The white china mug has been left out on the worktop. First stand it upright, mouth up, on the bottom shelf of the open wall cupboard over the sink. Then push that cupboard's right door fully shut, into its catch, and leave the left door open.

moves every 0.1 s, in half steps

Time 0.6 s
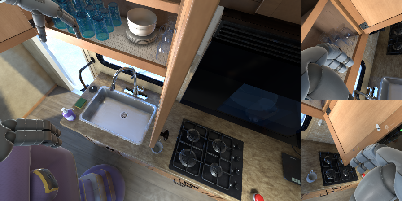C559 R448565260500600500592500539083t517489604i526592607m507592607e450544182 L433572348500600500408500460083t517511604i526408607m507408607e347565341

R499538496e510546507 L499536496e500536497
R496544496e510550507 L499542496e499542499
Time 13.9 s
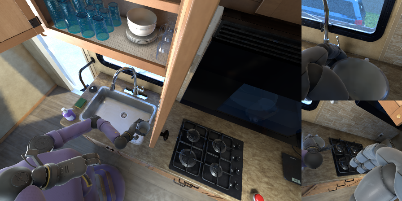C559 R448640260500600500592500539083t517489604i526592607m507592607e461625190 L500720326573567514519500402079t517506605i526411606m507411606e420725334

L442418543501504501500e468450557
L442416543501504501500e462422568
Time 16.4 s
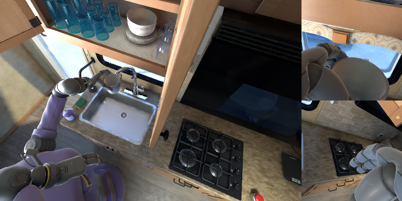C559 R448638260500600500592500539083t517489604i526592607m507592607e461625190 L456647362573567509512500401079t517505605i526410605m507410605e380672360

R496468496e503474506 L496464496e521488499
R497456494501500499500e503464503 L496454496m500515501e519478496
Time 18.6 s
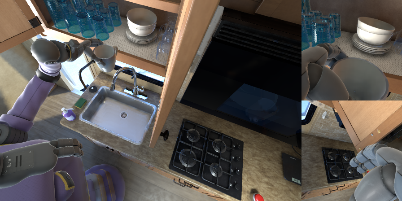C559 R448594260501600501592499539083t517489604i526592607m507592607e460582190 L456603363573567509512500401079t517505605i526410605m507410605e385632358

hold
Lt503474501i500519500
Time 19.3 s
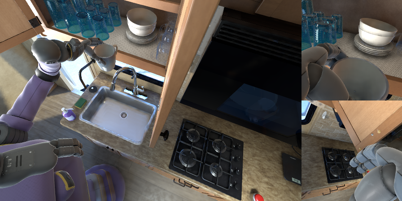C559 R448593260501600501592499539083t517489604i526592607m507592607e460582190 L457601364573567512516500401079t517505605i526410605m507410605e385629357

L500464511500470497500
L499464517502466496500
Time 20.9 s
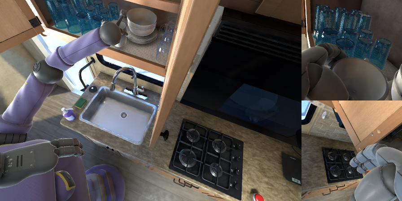C559 R448593260501600501592499539083t517489604i526592607m507592607e460582190 L466598401537563568588499453079t517505605i526410605m507410605e408605337

L501518504
L497514497
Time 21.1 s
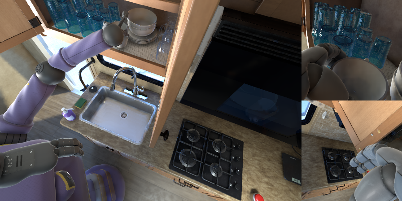C559 R448593260501600501592499539083t517489604i526592607m507592607e460582190 L467600402537563569588499453079t517505605i526410605m507410605e408606338

L496510496
L497504494
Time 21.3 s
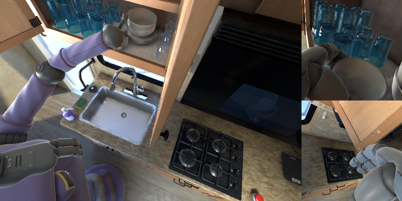C559 R448593260501600501592499539083t517489604i526592607m507592607e460582190 L467602402537563569588499453079t517505605i526410605m507410605e408607339

hold
Lm500516501
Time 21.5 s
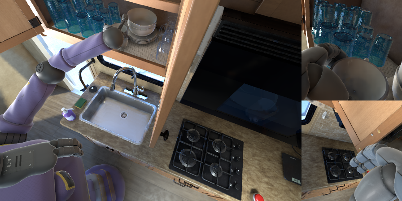C559 R448593260501600501592499539083t517489604i526592607m507592607e460582190 L467602402537563569588499453079t517505605i526410605m507410605e408607339

hold
Lt502479502i500515501m500513502
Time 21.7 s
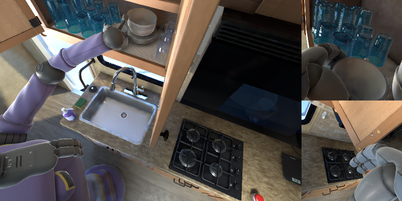C559 R448593260501600501592499539083t517489604i526592607m507592607e460582190 L467602402537563569588499453081t517507605i526410605m507410605e408607339

Lt501492502i500506501m500505501
Lt500501500i500499500m500499500
Lt500502500i500497500m500497500
Lt500503499i500495499m500495499
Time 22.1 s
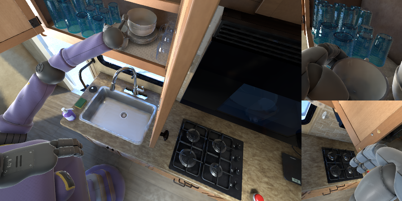C559 R448593260501600501592499539083t517489604i526592607m507592607e460582190 L467602402537563569588499453083t516509605i526408605m507408605e408607339

Lt501511496i500486493m500487494
Lt503518490i500486492m500488493
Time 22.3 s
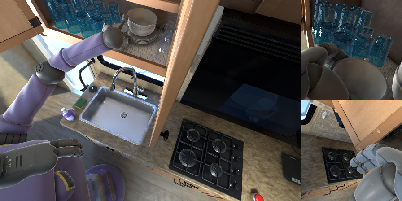C559 R448593260501600501592499539083t517489604i526592607m507592607e460582190 L467602402537563569588499453083t517514603i526401602m507401602e408607339

Lt500513493i500491495m500492495
L497498494t497506496i500498499
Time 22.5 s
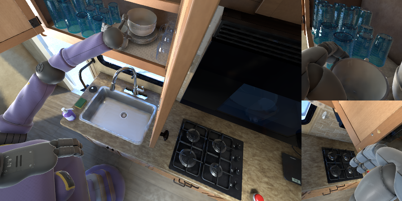C559 R448593260501600501592499539083t517489604i526592607m507592607e460582190 L467602402537563569588499453083t518524597i526395599m507395599e408607339

Lt499500499
L497496494t500499500
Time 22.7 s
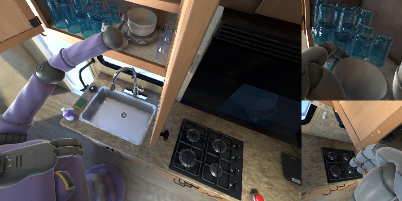C559 R448593260501600501592499539083t517489604i526592607m507592607e460582190 L467602402537563569588499453083t516523597i526396599m507396599e407607339

L491484484501504501500
L484472471504510502500
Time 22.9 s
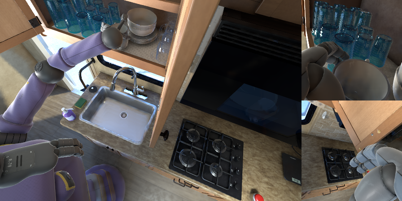C559 R448593260501600501592499539083t517489604i526592607m507592607e460582190 L466600401538563568587500451083t517523597i526396599m507396599e406607340

L477470464508516500500
L475476461511520500500
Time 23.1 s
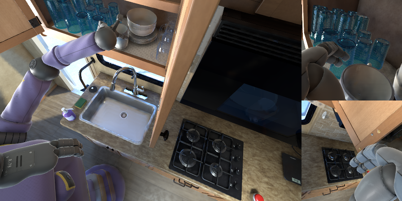C559 R448593260501600501592499539083t517489604i526592607m507592607e460582190 L464597397542560568584502446083t517523597i526396599m507396599e401606343

L476492465513526502500e434506534
L480506470515532502500e429514536
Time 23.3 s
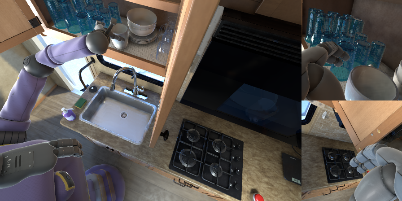C559 R448593260501600501592499539083t517489604i526592607m507592607e460582190 L462597394549557566578506438083t517523597i526396599m507396599e394606346

R499498496 L481514471515534502500
L481514471515534502500
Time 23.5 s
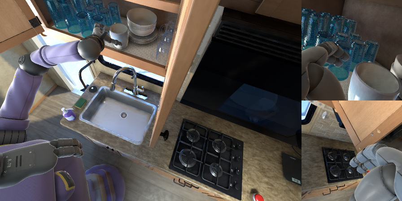C559 R448593260501600501592499539083t517489604i526592607m507592607e460582190 L460599391557554563569510429083t517523597i526396599m507396599e386609350

L481512471515534502500
L481514471518534502500
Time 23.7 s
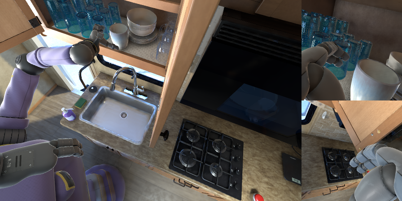C559 R448593260501600501592499539083t517489604i526592607m507592607e460582190 L459601388564550558560515421083t517523597i526396599m507396599e379612353

L481514471518534502500
L483514472515534502500
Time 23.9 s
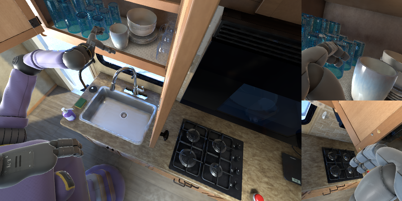C559 R448593260501600501592499539083t517489604i526592607m507592607e460582190 L457603385571547553549521415083t517523597i526396599m507396599e372616356

L481514474515534502500
L481514474515534502500
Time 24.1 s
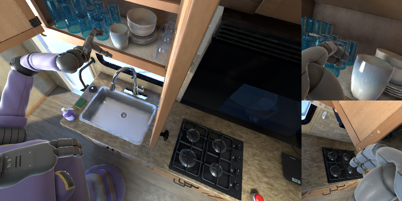C559 R448593260501600501592499539083t517489604i526592607m507592607e460582190 L455604383577545546538526411083t517523597i526396599m507396599e366621357

L483514472515534502500
L485516473517532503500
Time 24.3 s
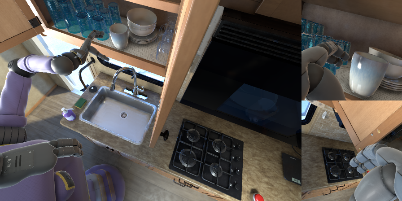C559 R448593260501600501592499539083t517489604i526592607m507592607e460582190 L454606380582543539526532409083t517523597i526396599m507396599e360625358

L496520463520530501500
L510524449524528497500
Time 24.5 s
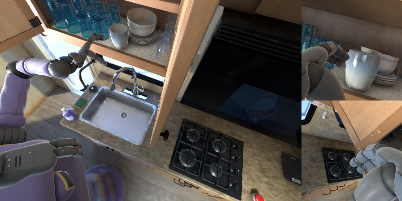C559 R448593260501600501592499539083t517489604i526592607m507592607e460582190 L454609376586540533516539409083t517523597i526396599m507396599e355629359

L531530433529522493500
L547536421531516490500e524494502
